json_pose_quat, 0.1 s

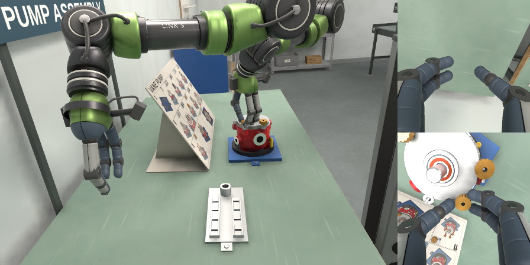R 374 140 977, 0 1 -100, -70 72 1, 18, tips 0 -21 144, 12 14 147, -12 14 146. L 560 587 1053, 0 0 -100, -27 96 0, 30, tips 0 24 145, 12 -23 147, -12 -23 146. Base. Camera 280 959 1319, 26 -87 -41, -97 -24 -9
{"right": {"position": [0.374, 0.140, 0.977], "rotation": [0.000, 0.375, -0.927, -0.004], "gripper": 0.018, "thumb": [0.000, -0.021, 0.144], "index": [0.012, 0.014, 0.147], "middle": [-0.012, 0.014, 0.146]}, "left": {"position": [0.560, 0.587, 1.053], "rotation": [0.002, 0.135, -0.991, 0.000], "gripper": 0.030, "thumb": [0.000, 0.024, 0.145], "index": [0.012, -0.023, 0.147], "middle": [-0.012, -0.023, 0.146]}, "base": [0.000, 0.000, 0.000]}

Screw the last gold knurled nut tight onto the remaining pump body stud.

{"right": {"position": [0.374, 0.139, 0.978], "rotation": [-0.002, 0.641, -0.768, -0.001], "gripper": 0.023, "thumb": [0.000, -0.023, 0.144], "index": [0.012, 0.016, 0.146], "middle": [-0.012, 0.018, 0.146]}, "left": {"position": [0.560, 0.586, 1.053]}}
